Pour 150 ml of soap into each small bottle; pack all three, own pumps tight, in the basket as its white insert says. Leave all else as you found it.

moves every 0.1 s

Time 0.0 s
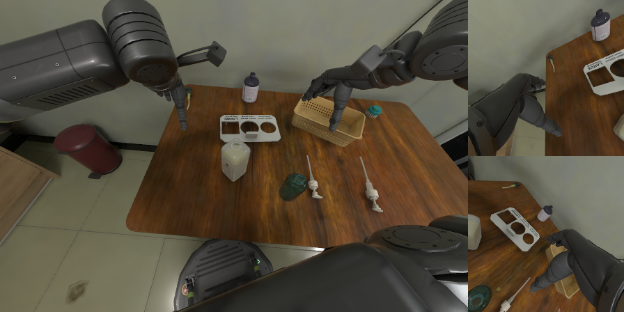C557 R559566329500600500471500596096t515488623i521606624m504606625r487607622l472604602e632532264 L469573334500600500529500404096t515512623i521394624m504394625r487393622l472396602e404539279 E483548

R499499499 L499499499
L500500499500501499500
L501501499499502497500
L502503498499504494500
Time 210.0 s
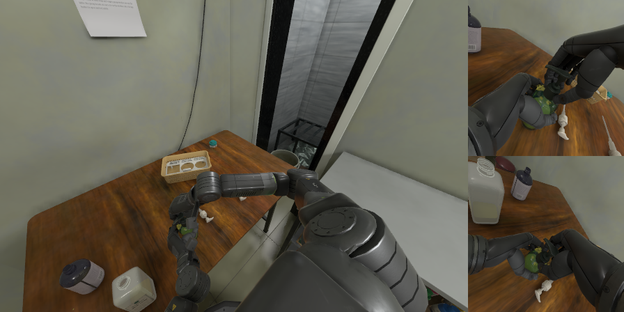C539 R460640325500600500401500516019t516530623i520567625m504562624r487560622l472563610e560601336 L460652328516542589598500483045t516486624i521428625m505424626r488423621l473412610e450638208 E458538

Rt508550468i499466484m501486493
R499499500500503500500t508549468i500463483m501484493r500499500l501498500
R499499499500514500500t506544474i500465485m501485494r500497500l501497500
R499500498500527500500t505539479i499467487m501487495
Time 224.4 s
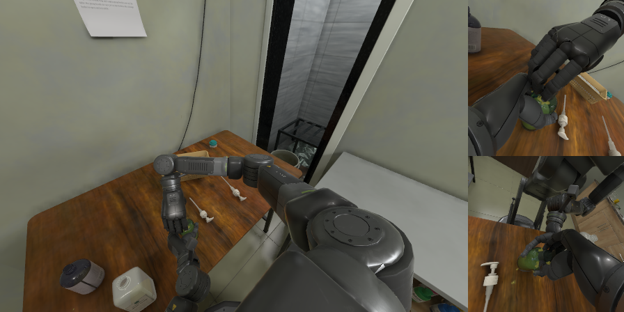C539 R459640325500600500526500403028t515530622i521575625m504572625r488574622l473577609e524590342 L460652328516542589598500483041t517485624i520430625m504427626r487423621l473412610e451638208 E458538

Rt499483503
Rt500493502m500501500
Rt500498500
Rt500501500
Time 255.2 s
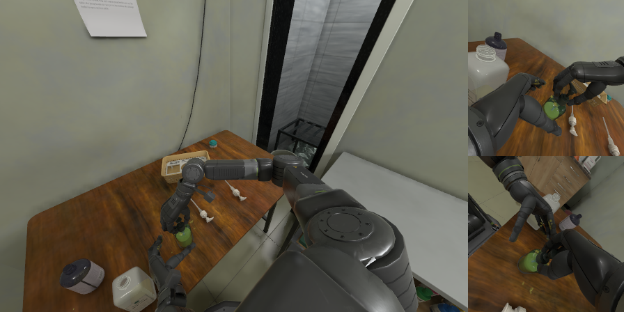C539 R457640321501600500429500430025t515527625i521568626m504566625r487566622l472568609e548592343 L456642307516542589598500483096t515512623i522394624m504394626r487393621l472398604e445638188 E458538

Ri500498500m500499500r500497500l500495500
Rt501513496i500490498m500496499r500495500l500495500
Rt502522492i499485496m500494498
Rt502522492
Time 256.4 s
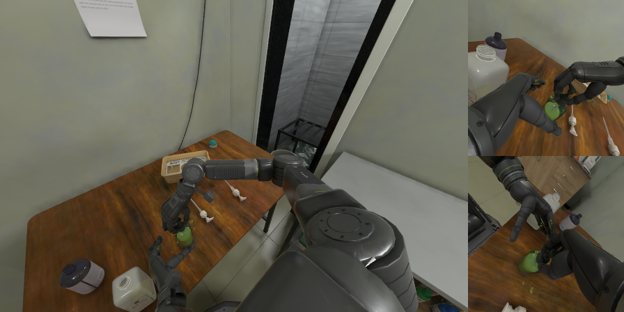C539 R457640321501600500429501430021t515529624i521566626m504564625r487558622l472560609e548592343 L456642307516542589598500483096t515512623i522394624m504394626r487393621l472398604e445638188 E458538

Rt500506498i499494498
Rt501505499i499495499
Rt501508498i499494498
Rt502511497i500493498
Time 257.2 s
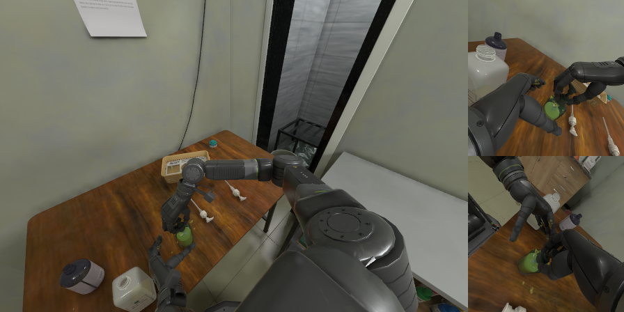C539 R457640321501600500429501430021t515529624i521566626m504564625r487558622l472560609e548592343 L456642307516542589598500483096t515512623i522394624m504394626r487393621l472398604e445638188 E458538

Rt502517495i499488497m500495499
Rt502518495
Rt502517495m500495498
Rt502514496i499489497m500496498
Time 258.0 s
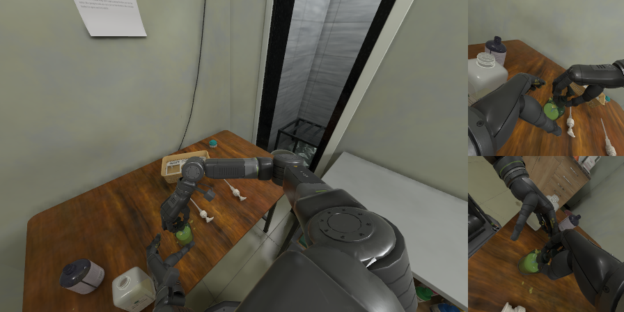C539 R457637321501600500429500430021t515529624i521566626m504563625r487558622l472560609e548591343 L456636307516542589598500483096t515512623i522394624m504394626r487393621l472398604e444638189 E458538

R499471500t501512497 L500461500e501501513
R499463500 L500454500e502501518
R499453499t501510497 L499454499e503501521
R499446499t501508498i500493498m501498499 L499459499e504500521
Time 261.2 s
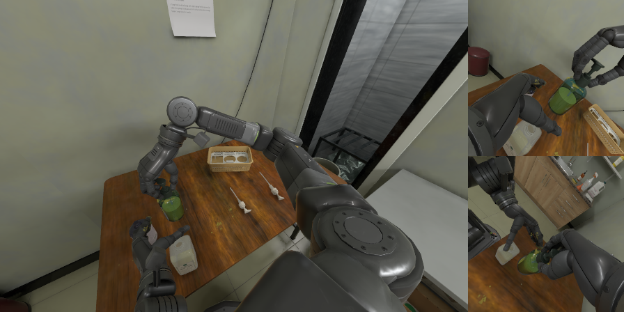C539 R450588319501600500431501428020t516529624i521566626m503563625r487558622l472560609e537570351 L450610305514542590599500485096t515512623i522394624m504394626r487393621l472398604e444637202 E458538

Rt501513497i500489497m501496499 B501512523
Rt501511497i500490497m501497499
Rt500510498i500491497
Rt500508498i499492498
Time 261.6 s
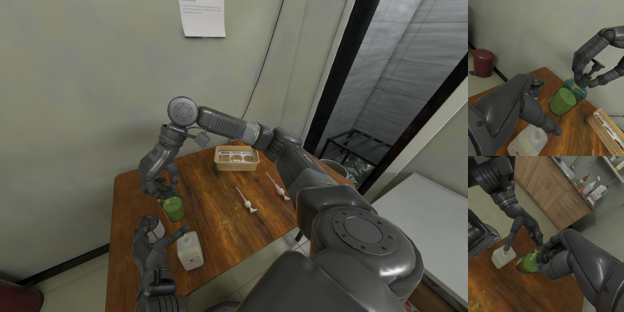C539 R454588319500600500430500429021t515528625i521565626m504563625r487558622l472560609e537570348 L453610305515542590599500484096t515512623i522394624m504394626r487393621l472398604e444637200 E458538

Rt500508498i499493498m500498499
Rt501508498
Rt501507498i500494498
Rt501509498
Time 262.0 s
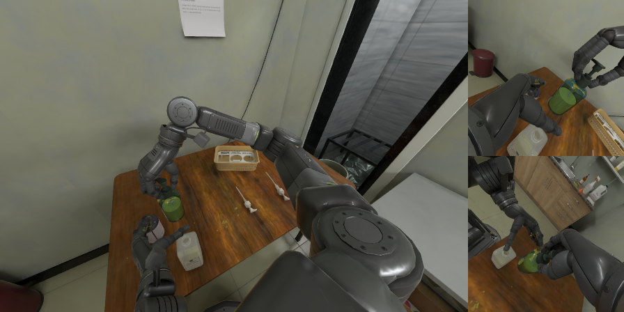C539 R457589319500600500430500429022t515528624i521565626m504563625r487558622l472560609e541571348 L457611305515542590599500483096t515512623i522394624m504394626r487393621l472398604e448638200 E458538

Rt501511497i500493498
Rt502514497i499491498m500497499
Rt502516496i499490498m500496499
Ri499489497
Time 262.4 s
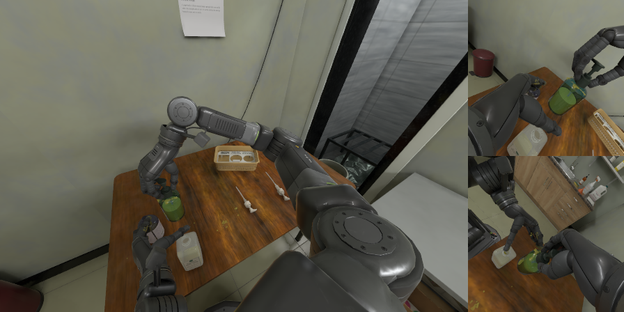C539 R457589319500600500430500429021t516529624i521566626m504563625r487558622l472560609e541571348 L457611305515542590599500483096t515512623i522394624m504394626r487393621l472398604e448638200 E458538

hold
Rt501510497i500490497
Rt500508498i500492498m500497499
Rt500507498
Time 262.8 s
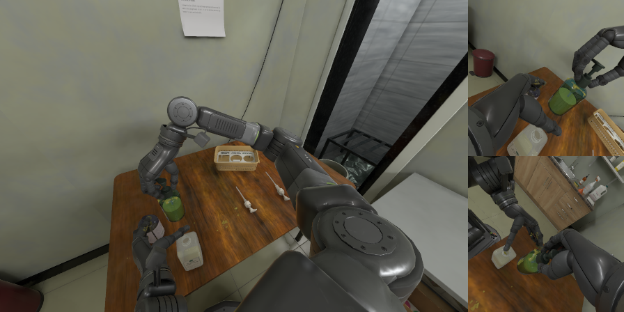C539 R457589319500600500430500429021t515528624i522565626m504563625r487558622l472560609e541571348 L457611305515542590599500483096t515512623i522394624m504394626r487393621l472398604e448638200 E458538

Rt500506498i499494498m500498499
Rt501505499i499495499
Rt501506499
Rt501511498i500494499
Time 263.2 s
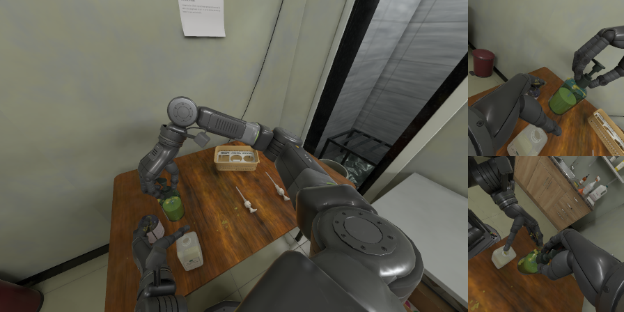C539 R457589319500600500430500429022t515527625i521565626m504563625r487558622l472560609e541571348 L457611305515542590599500483096t515512623i522394624m504394626r487393621l472398604e448638200 E458538

Rt501513497i500492498
Rt501510498i500493498
Rt501507498
Rt500505499i499495498
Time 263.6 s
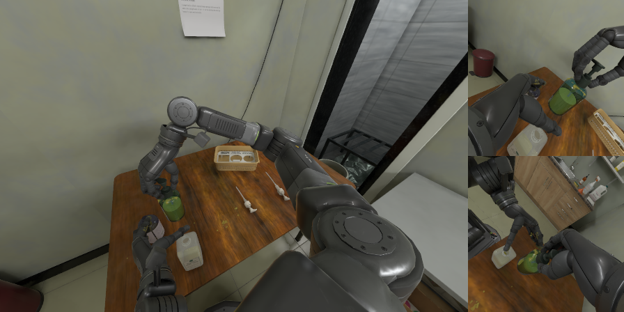C539 R457589319500600500430500429021t515528625i522565626m504563625r487558622l472560609e541571348 L457611305515542590599500483096t515512623i522394624m504394626r487393621l472398604e448638200 E458538

Rt500505499m501499500
hold
Rt501510498i500494499m500498500
Rt501513497i500493498m500497499
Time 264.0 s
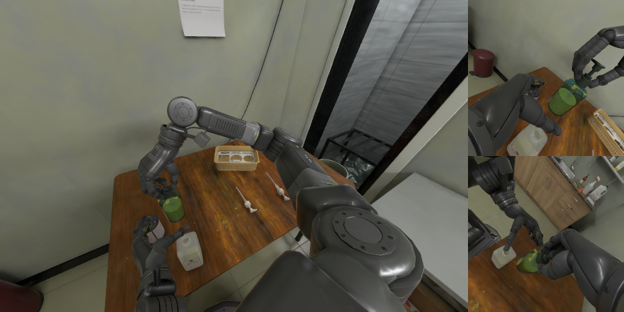C539 R457589319500600500430500429022t515528625i521565626m504563626r487558622l472560609e541571348 L457611305515542590599500483096t515512623i522394624m504394626r487393621l472398604e448638200 E458538

hold
Rt501509498i499493498
Rt501507499i499494499m500498499
Rt501506499
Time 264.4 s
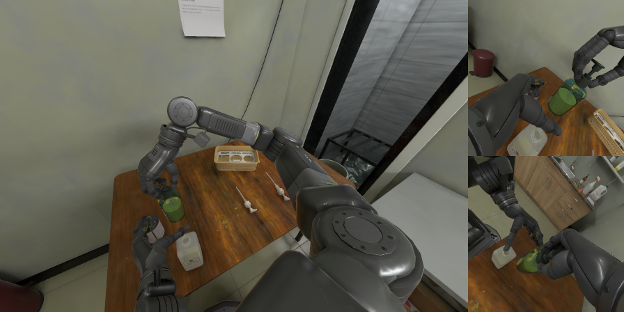C539 R457589319500600500430500429022t515528625i521565626m504563625r487558622l472560609e541571348 L457611305515542590599500483096t515512623i522394624m504394626r487393621l472398604e448638200 E458538

Rt501505499i500495499
hold
Rt500504499i500496499
Rm500499500
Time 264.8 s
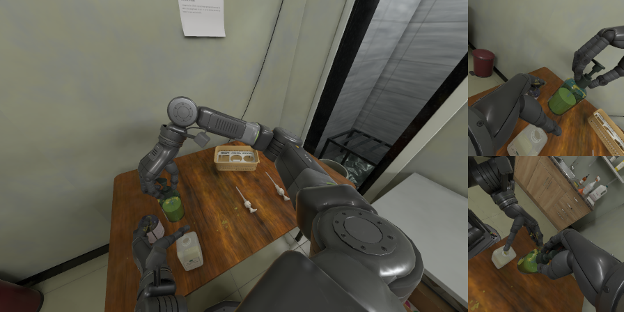C539 R457589319500600500430500429022t515527625i521565626m504563625r487558622l472560609e541571348 L457611305515542590599500483096t515512623i522394624m504394626r487393621l472398604e448638200 E458538

Rt500504499
Rt500504499
Ri499497499
hold
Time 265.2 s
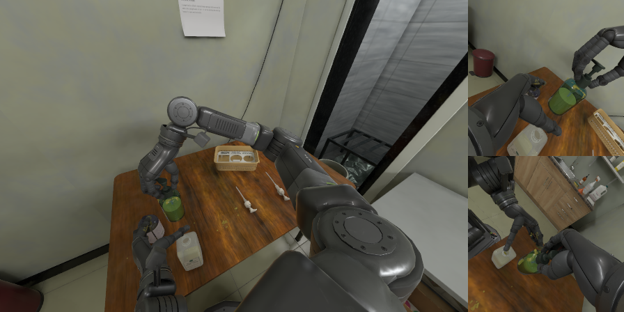C539 R457589319500600500430500429023t515527625i521565626m504563626r487558622l472560609e541571348 L457611305515542590599500483096t515512623i522394624m504394626r487393621l472398604e448638200 E458538

Rt500503499
hold
Rt500504499
Rt501508498i500496499
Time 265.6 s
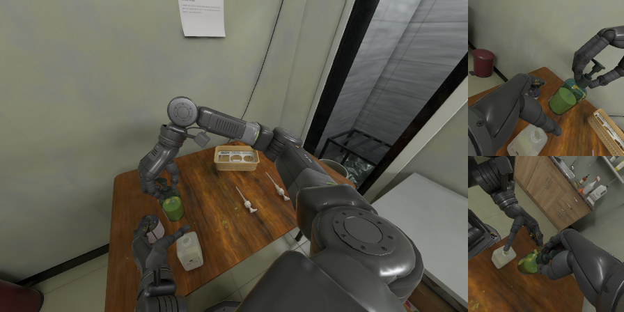C539 R457589319500600500430500429023t515526625i521565626m504563626r487558622l472560609e541571348 L457611305515542590599500483096t515512623i522394624m504394626r487393621l472398604e448638200 E458538

Rt501512498i500495499
Ri500494499m500498499
Ri500493498
Rt500508498i500493498
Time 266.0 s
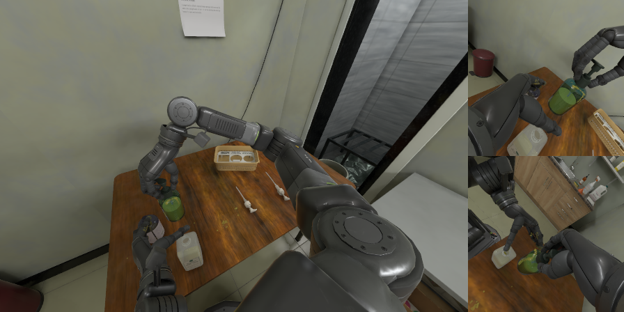C539 R457589319500600500430500429021t515529625i521566626m503564626r487558622l472560609e541571348 L457611305515542590599500483096t515512623i522394624m504394626r487393621l472398604e448638200 E458538

Rt500506498i500494498
Rt500505499i499495499m501498499
Rt500504499i499496499
hold
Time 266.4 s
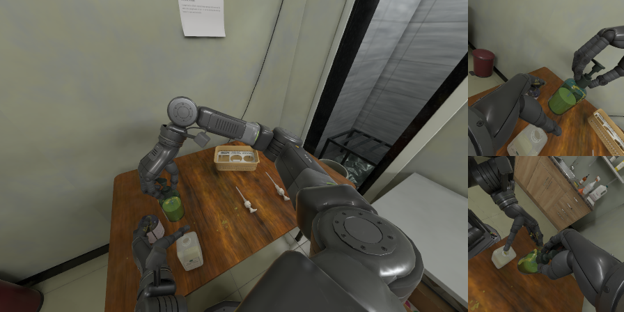C539 R457589319500600500430500429022t515527625i521565626m504563625r487558622l472560609e541571348 L457611305515542590599500483096t515512623i522394624m504394626r487393621l472398604e448638200 E458538

hold
Rm500499500
Rt501505499
Rt501506499
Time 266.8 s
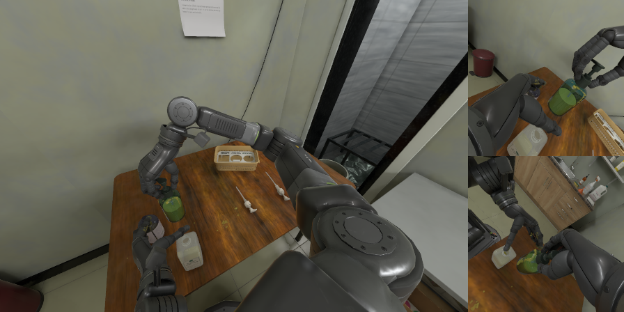C539 R457589319500600500430500429022t515527625i521565626m504563626r487558622l472560609e541571348 L457611305515542590599500483096t515512623i522394624m504394626r487393621l472398604e448638200 E458538

hold
Rt501505499
Rt501504499
R501497501500501500500i500497499
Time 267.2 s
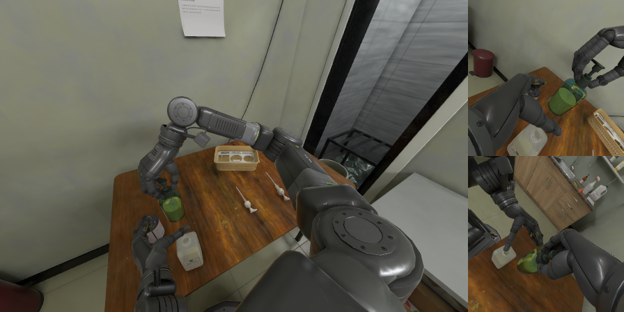C539 R457589319500600500430500429022t516527625i521565626m504563626r487558622l472560609e541571348 L457611305515542590599500483096t515512623i522394624m504394626r487393621l472398604e448638200 E458538

R503496506500504500500t500504499m500499499
R508492513500508500500
R513489521500511500500t500508498i500495499m500498499
R517486528500515500500t501512497i500493498
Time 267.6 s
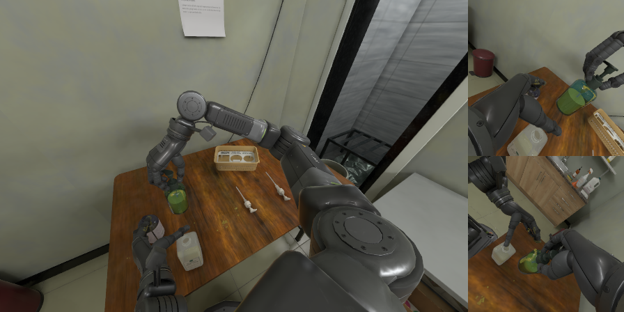C539 R461586325500600500422500438022t515528625i521565626m504563625r487558622l472560609e547570348 L457611305515542590599500483096t515512623i522394624m504394626r487393621l472398604e448638200 E458538

R520484534500518500500t501515496i499492498m500497499
R522483537501520500500i499491498m500496499
R523482538501520499500t501513497
R522484537500520499500t501512497
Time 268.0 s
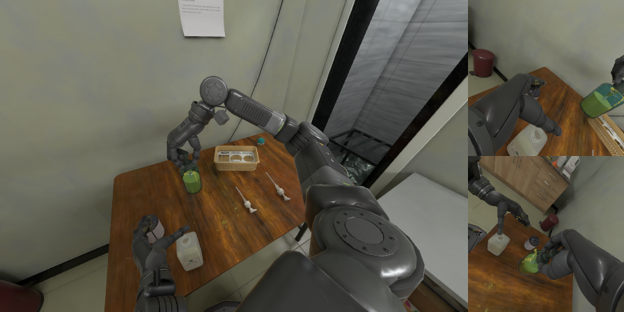C539 R470580341501600500408501461021t515529624i521566626m504563626r487558622l472560609e558566347 L457611305515542590599500483096t515512623i522394624m504394626r487393621l472398604e448638199 E458538

R522486538500520500500t501511497
R523490540500520500500t501508498i500493498m500497499
R524493540501519500500t500506499i500494499e525492493
R524496541501519499500t500505499i500495499m500498499e523492493
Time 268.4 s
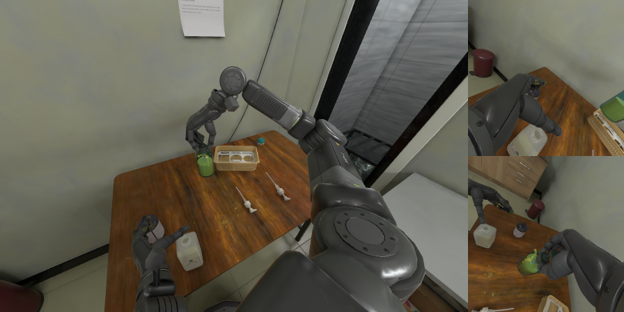C539 R480577357500600500401500488022t515528625i521565626m504563626r487558622l472560609e568564345 L457611305515542590599500483096t515512623i522394624m504394626r487393621l472398604e448638199 E458538

R524497541500519499500t500504499
R524498541500519500500i499496499
R524498541501519500500t500504499m501499499
R525499541501519500500
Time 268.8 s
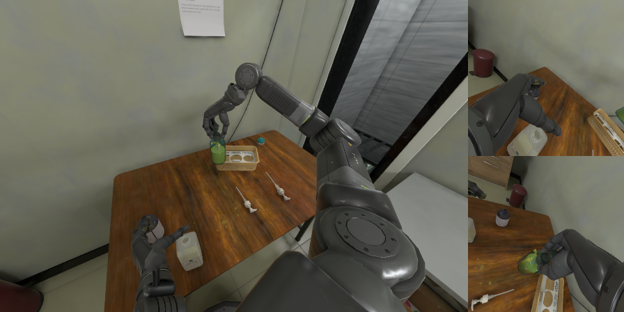C539 R490576374501600500401501515022t515527625i521565626m504563625r487558622l472560609e575561342 L457611304515542590599500483096t515512623i522394624m504394626r487393621l472398604e447638199 E458538

R524498541500518500500t500504500i500497499
R524498542500519500500t501505499m500499500
R524498542501519499500t501508499i500496499
R524499541501519499500t501506499
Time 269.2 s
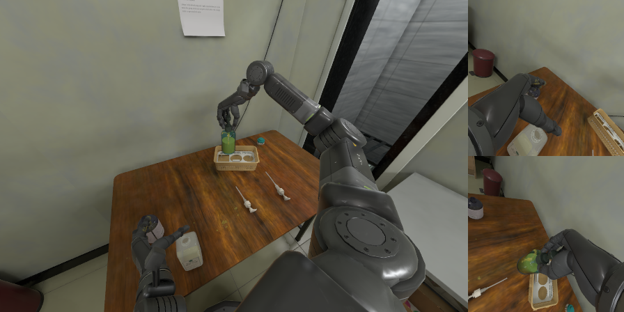C539 R500576391501600499408501540022t515528625i521565626m504564625r487558622l472560609e577561341 L457611304515542590599500483096t515512623i522394624m504394626r487393621l472398604e447638199 E458538

R524499541501519500500t501505499
R523503539500518500500t500504499
R522508537500517500500t500503499i500496499e500497500
R520516534501517499500
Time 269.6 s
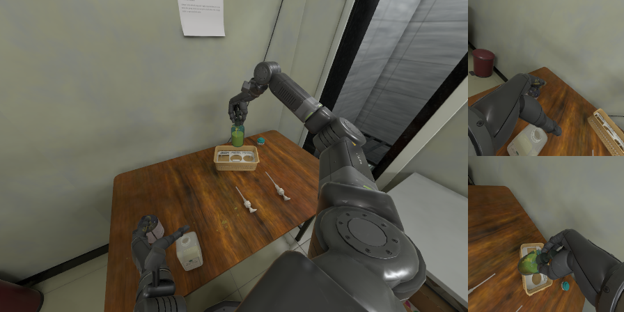C539 R510579407500600499421501562023t515527625i521565626m504564625r487558622l472560609e577560341 L457611304515542590599500483096t515512623i522394624m504394626r487393621l472398604e447638199 E458538

R518522532501516499500
R516529529501515500500i499497499
R516534528501515500500
R516536527501515500500t501505499
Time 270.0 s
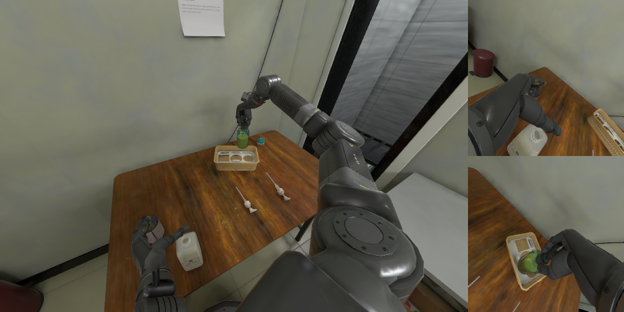C539 R517592420500600499437501577023t515527625i521565626m504563625r487558622l472560609e577563341 L457611304515542590599500483096t515512623i522394624m504394626r487393621l472398604e447638199 E458538

R515535527500515500500t501507498i500496499
R516535527500515500500t501509498m500498499
R516535527501514499500t501509498i500495499
R515533525501513499500t501510498i500494498
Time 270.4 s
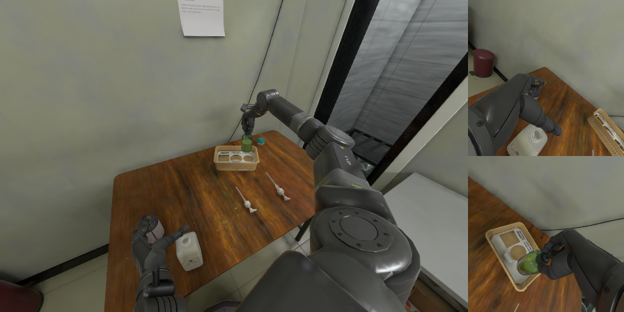C539 R523607431500600499453501588022t516528624i521566626m504564625r487558622l472560609e573567342 L457611304515542590599500483096t515512623i522394624m504394626r487393621l472398604e447638199 E458538

R513528522501512500500t501511498i499493498m500497499
R509521516501510500500t501510498
R506513510500507500500
R503505505t500508498
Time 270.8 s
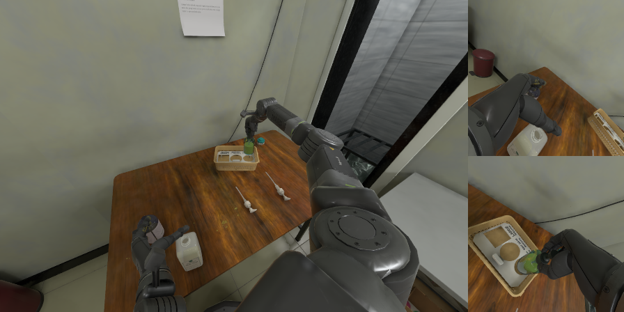C539 R527615437500600499465501594021t516528625i521566626m504563625r487558622l472560609e568570344 L456611304515542590599500483096t515512623i522394624m504394626r487393621l472398604e447638199 E458538

R501501502501501500500t500507498i500494499m500498499
Rt500506498i500495499
Rt500505499
hold
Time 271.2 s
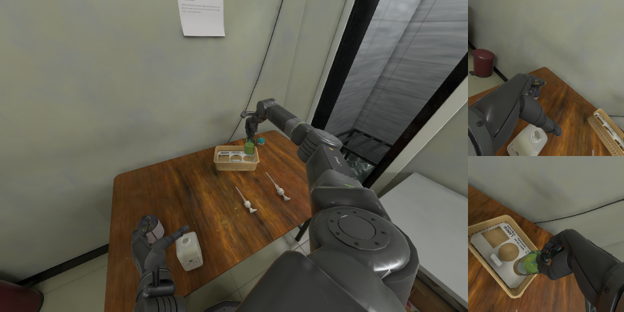C539 R527616438500600500465500594022t515527625i521565626m504563625r487558622l472560609e567570344 L457611304515542590599500483096t515512623i522394624m504394626r487393621l472398604e447638199 E458538

Rt501509498i500494498
Rt501510497
Rt501510498
Rt501510497i499493498m501497499
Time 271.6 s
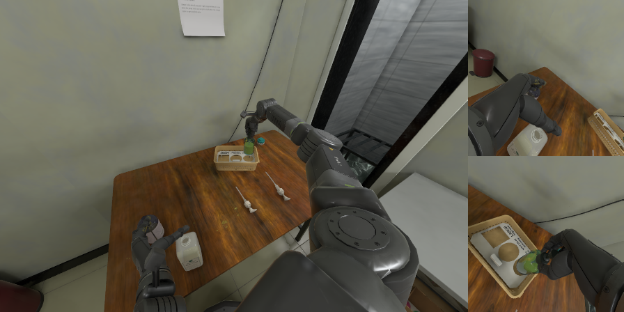C539 R527616438500600500465500594021t515528624i521565626m504564625r487558622l472560609e568570344 L457611304515542590599500483096t515512623i522394624m504394626r487393621l472398604e447638199 E458538

Rt501514497i499491498m501496499
Rt501516496i499490498
R500497499i500489497m500495498
Rt501514496i500490497
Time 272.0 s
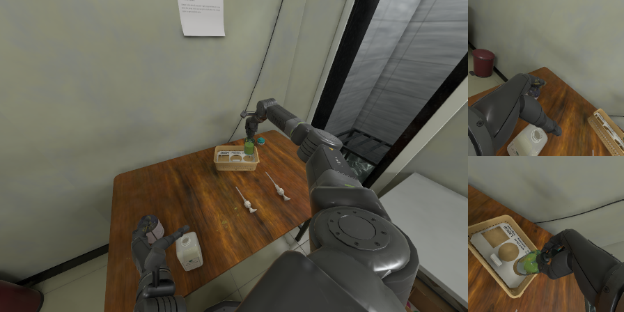C539 R527616438500600500465500594021t515529624i521566626m504564625r487558622l472560609e568570344 L457611304515542590599500483096t515512623i522394624m504394626r487393621l472398604e447638199 E458538

Rt500510497i500491497m500496498
Rt500507498i499493498m500497499
Rt500506499i499495499
Ri499495499
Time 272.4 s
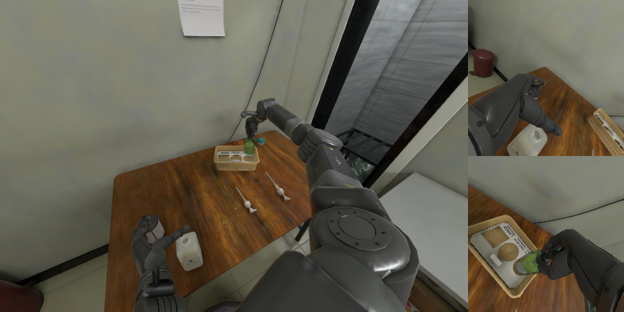C539 R527616438500600500465500594022t515528625i521565626m504563625r487558622l472560609e568570344 L457611304515542590599500483096t515512623i522394624m504394626r487393621l472398604e447638199 E458538

Rt501510497i499494498
Rt501509497
Rt501507499i500495499m500498500
Rt501508498m500498499
